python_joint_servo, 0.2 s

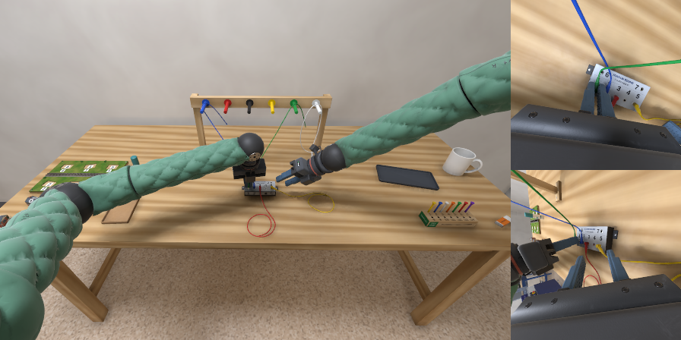R joints 112 18 -146 98 -144 -17 -60, 803 36 81, 11 73 -67, 42 -65 -64, 40. L joints 59 39 -68 105 51 -94 78, 798 167 49, 26 10 -96, 35 -94 0, 7. Torso joints 675. Camera 150 17 645, 77 15 -62, 19 -98 0
right.servo_j([1.960, 0.318, -2.551, 1.714, -2.520, -0.296, -1.049])
right.gripper.move(0.040)
left.servo_j([1.029, 0.687, -1.184, 1.836, 0.896, -1.641, 1.368])
left.gripper.move(0.007)
torso.move(0.675)

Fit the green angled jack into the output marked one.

left.servo_j([1.027, 0.687, -1.186, 1.834, 0.894, -1.639, 1.368])
left.gripper.move(0.000)
